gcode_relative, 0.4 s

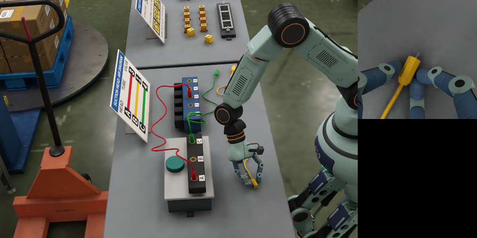R 373 96 14, -13 52 -84, 99 10 -9, 13, tips 0 -30 149, 8 3 146, -5 3 145. Base. Camera 751 1121 1266, -11 -74 -66, -97 21 -7

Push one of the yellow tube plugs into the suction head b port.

G91 G1 X0.0 Y0.0 Z0.0 A0.0 B0.0 C0.0 S0.0
M100 (thumb) 0.0 16.8 -2.4
M100 (middle) 1.1 0.0 0.1
